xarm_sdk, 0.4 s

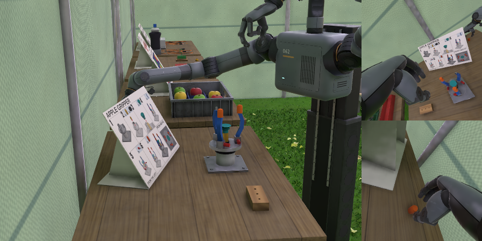R 642 -529 914, 1 -1 -100, 94 34 1, 37, tips 17 20 124, 26 74 125, 6 74 125, -13 40 67. L 418 49 1322, 0 0 -100, -94 35 -1, 32, tips 17 -22 123, 26 -71 124, 6 -71 124, -13 -40 67. Base. Camera 1453 1181 1510, -52 -80 -29, -84 55 -2
right.set_servo_cartesian([641.8, -529.0, 913.7, 179.6, 0.5, 109.6])
right.set_gripper_position(329)
right.move_thumb(17.0, 20.4, 123.8)
right.move_index(26.0, 74.3, 125.1)
right.move_middle(5.6, 73.9, 124.8)
right.move_ring(-13.1, 40.4, 66.8)
left.set_servo_cartesian([418.1, 48.9, 1322.2, -179.7, -0.1, -110.3])
left.set_gripper_position(287)
left.move_thumb(16.8, -22.0, 123.4)
left.move_index(25.8, -71.4, 124.4)
left.move_middle(5.6, -70.6, 124.0)
left.move_ring(-13.1, -40.1, 66.6)
base.move(0.0, 0.0, 0.0)

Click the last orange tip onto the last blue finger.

right.set_servo_cartesian([643.2, -529.1, 905.3, 179.9, 0.1, 109.6])
right.set_gripper_position(342)
right.move_thumb(17.1, 19.1, 124.0)
right.move_index(25.9, 74.4, 125.2)
right.move_middle(5.6, 74.2, 124.9)
right.move_ring(-13.1, 40.4, 67.1)
left.set_servo_cartesian([418.1, 49.2, 1322.2, -179.7, -0.1, -110.3])
left.move_thumb(17.0, -22.1, 123.4)
left.move_index(26.2, -71.5, 124.4)
left.move_middle(5.6, -70.5, 124.1)
left.move_ring(-13.3, -40.1, 66.7)
base.move(-0.1, 0.0, 0.0)
